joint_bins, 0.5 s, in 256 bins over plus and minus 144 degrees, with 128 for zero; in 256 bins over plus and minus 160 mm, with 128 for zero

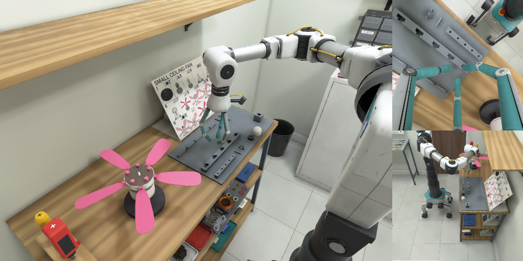R joints 81 49 -87 107 -98 87 139, 465 -151 943, 2 1 -100, -17 99 0, 25, tips 0 -19 199, 17 9 199, -17 10 199. Torso joints 408. Base. Camera 95 470 1544, 47 -63 -61, -80 -60 0

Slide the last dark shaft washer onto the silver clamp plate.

122 141 126 129 125 121 124 37 128 128 128 128 128 128 128 128 128 128 128 128 128
